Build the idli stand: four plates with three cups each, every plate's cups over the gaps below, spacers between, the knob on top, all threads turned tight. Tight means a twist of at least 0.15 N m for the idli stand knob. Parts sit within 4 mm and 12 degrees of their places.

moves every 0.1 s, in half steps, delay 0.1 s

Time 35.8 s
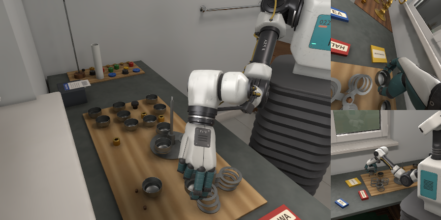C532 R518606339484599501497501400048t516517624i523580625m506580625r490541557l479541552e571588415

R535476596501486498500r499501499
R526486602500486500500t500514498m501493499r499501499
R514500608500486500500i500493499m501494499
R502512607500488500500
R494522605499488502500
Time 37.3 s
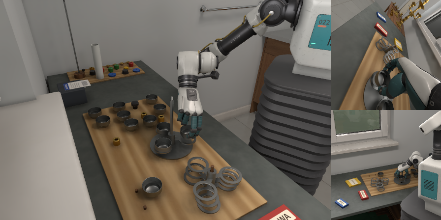C532 R518616402481598495522500403048t516517624i524580625m507579625r490543556l478542551e547590498

hold
hold
hold
R501498498
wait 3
R504510498
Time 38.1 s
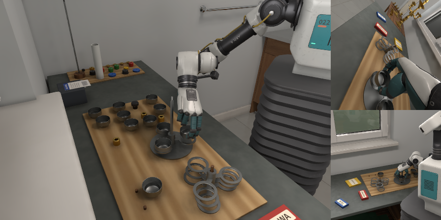C532 R518616402481598495522500403048t516517624i524580625m507579625r490543556l478542551e547590498

R504522498
R503526500
R501520498
R503514500
hold
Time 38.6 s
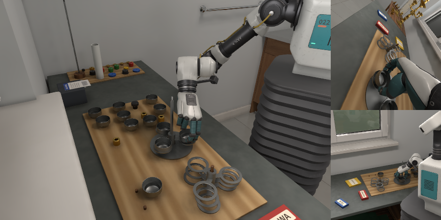C532 R517621402481598495522500403048t515517624i524579625m506579625r490543556l478542551e550594497

hold
hold
Rt502510499i499495500m500496499
R501496498t500503500i500499500m500499500
R501494498t500499500i500501500m500501500
R503492500t500497500i500503500m500503500
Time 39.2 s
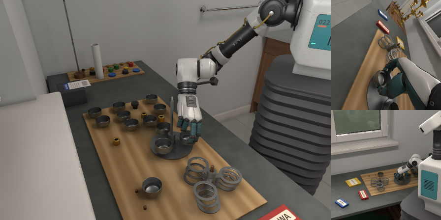C532 R518622402481598495522500403049t516516625i524580625m506579625r490543556l478542551e551594497

R504482498t500494500i500505500m500505500r500500501
R505470494t500491500i500507500m500508500r500499502l500499501
R510462483500502500500t500493500i500504500m500505500r500498506l501498505
R516460469501504498500m500502500r500499504l500498504
R512454454501506496500r500497504
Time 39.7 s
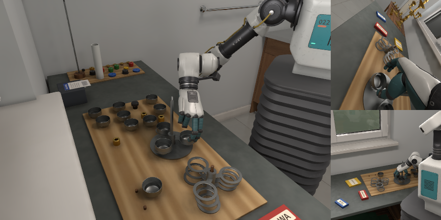C532 R519616400482598496521500402065t515507625i524587625m506587625r490541560l479540554e549594495

R500450443500510493500i499500500r500498504l501498503
R481454438502516491500l501499503
R463460440501520488500
R444470448501524486500r500501501l500500501
R428480459499528482500r500501501l500500501
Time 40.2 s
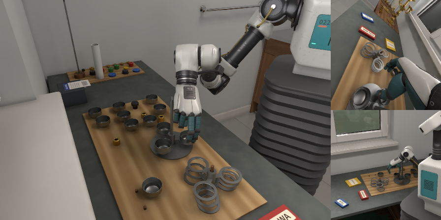C532 R514605385490599498508499400066t516506625i523587625m506587625r490539564l479538558e552600467

R418492473497530480500r500501501
R410500487496532482500l500501501
R408510506496530482500r500500501
R409518522493530482500
R408524536490530483500
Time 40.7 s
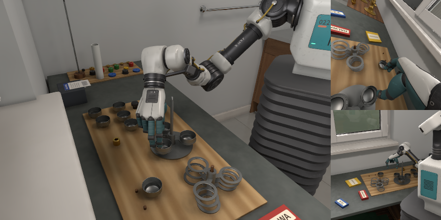C532 R492606381508600497481498402066t516506625i523587625m506587625r490540566l478539559e542591458

R411528546490530483500
R416530555488530483500
R420532563486530485500
R430530567486528485500
R436528565486526485500
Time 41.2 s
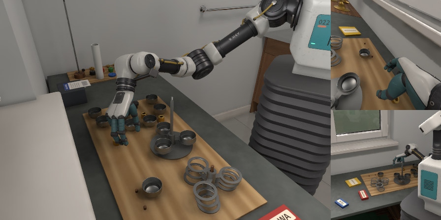C532 R469615394522596483455494411066t516506625i523587625m506587625r490540566l478539559e534583468

R445522556487524488500
R456516545487522490500
R467512530490518493500
R477508518492512494500
R490502507
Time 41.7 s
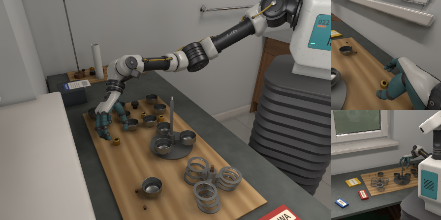C532 R456620405527591468438491422066t516506625i523587625m506587625r490540566l478539559e530578475

R499498502500502500500
hold
hold
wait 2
R504494501
R506494502
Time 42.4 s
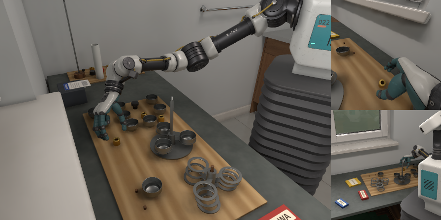C532 R455621405527590466436491423066t516506625i523587625m506587625r490540566l478539559e530577474

hold
hold
hold
R503506500t499512500i500488500m500488500
R503516500
R504524501t500511500i500490500m500493500
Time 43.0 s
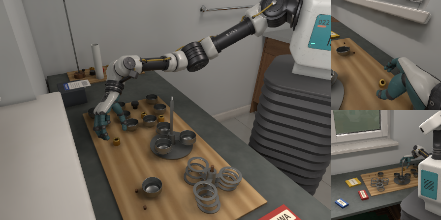C532 R455621405527590466436491423061t515509625i523585625m506584625r490540566l478539559e530578474

R504524501t500503500m500496500
R504522501t500498500i500499500m500499500
R502516501t500505499i500496499m500495499r500500499
R503508500t500500499i500499500m500499500r500501500
Rt501508499i500497500m500496499r500500499
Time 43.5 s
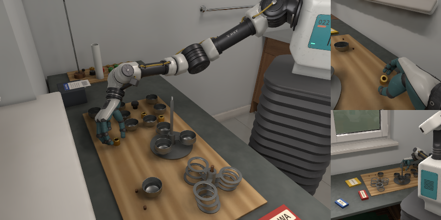C532 R455628405527590466436491423041t515518624i523574625m506574625r490540566l478539559e531579471

R504496501t500499500i500502500m500502500r500500501
hold
Rm500502501
hold
Rt500511500i500489500m500489500
hold
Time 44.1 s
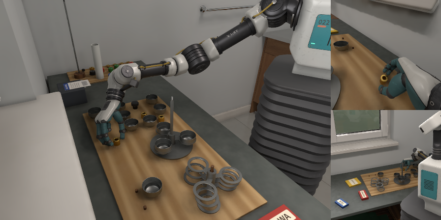C532 R455629405527590466436491423040t515519624i523574625m506574625r490540567l478539559e531579471

Ri500491500m500494499
Rt500503500m500497500
Rt501504499i500498499m500497499r500500499
Rt502517494i499491497m499491497r500500497l501500498
Rt503528488i498486495m499487494
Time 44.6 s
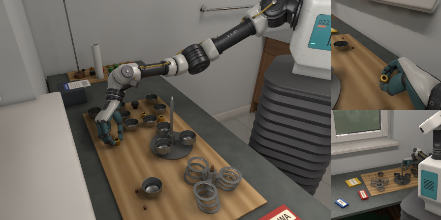C532 R455629405527590466436491423021t515529624i524565625m506564625r490540566l478539559e531579471

Rt503526489r500500497l501501497
R504488501t503525490i498485495m500487494r500500497
R504474501t502523492m500487495r500500497l500500498
R509456502499498502500t502522492i498486496m500488495r500500497l500500498
R519446502499494502500t502520493i498488497m500489496r500500497l500500498
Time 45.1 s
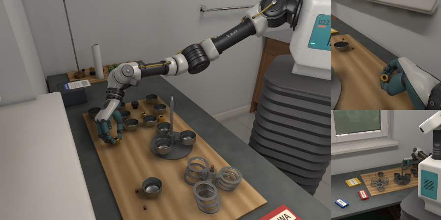C532 R455627405527590466436491423017t515531623i524564625m506563624r490540562l479540556e531579472

R532434501498488499500t502518494i498491497m500491496l500501498
R541420498498482499500t502515495i498492497m499493497r500501497l500501498
R549410494500478500500t502512497i498494498m499494498l500501498
R558406493500474500500t502511497m499495498
R563408492500472500500t502512497m500494498r499501499l500501499
